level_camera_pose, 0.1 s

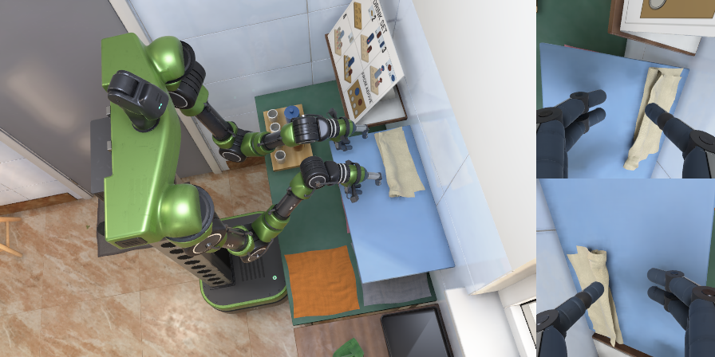R 138 1402 552, 46 89 5, -88 46 -8, 49, tips 0 -34 145, 12 32 146, -12 32 147. L 113 1403 719, 45 89 12, 86 -46 22, 44, tips 0 31 146, 12 -30 147, -12 -30 146. Base. Camera 1825, -12 91 39, 99 13 0
R534850388546589505412546492049t500500500i500500500m500500500 L528851430545589512586454522044t500500500i500500500m500500500 B500500500

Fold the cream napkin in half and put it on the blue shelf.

R541850389532595504406533493052t500499500i500501500m500501500 L536850430531595508591468525046m500499500
